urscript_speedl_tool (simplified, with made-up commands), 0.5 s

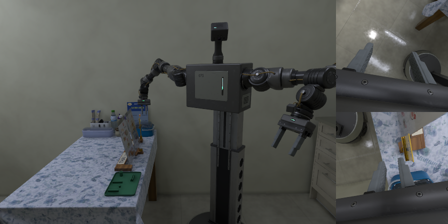R -227 444 1915, -1 94 -33, -100 0 3, 24. L 412 324 755, -48 86 -15, -31 0 95, 70. Base. Camera 705, -1 23 97, 100 3 0

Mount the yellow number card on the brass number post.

right: speedl(in_tool([0.000, -0.063, 0.004, 0.00, 0.00, 0.00]), a=5)
right: rq_move(200)
left: speedl(in_tool([0.000, 0.000, 0.000, 0.00, 0.00, 0.00]), a=5)
left: rq_move(93)
set_base([0.000, 0.000, 0.000])
